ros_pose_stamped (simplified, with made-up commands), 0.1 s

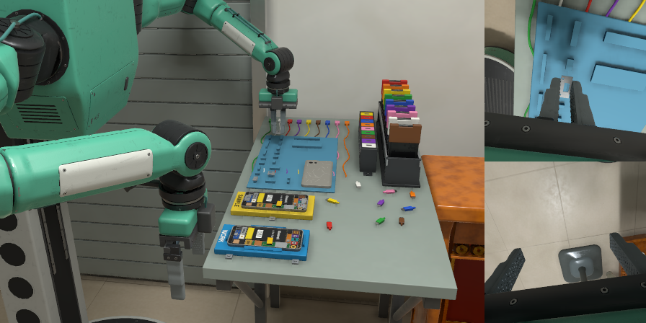R 394 -359 149, 0 0 -100, 0 100 0, 110. L 433 492 61, 0 1 -100, 100 2 0, 14. Base. Camera 626 -1062 666, -18 89 -41, 98 18 -3
right_pose: {position: {x: 0.3942, y: -0.3590, z: 0.1493}, orientation: {x: 0.000, y: -1.000, z: 0.000, w: 0.002}}
right_gripper: {position: 0.1100}
left_pose: {position: {x: 0.4333, y: 0.4920, z: 0.0612}, orientation: {x: -0.702, y: -0.712, z: -0.003, w: 0.001}}
left_gripper: {position: 0.0136}
base: {forward: 0.0000, left: 0.0000, turn_left: 0.000}

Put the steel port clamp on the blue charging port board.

right_pose: {position: {x: 0.3944, y: -0.3592, z: 0.1493}, orientation: {x: 0.000, y: -1.000, z: -0.001, w: 0.002}}
left_pose: {position: {x: 0.4293, y: 0.4299, z: 0.0643}, orientation: {x: -0.702, y: -0.712, z: 0.000, w: 0.002}}
left_gripper: {position: 0.0117}
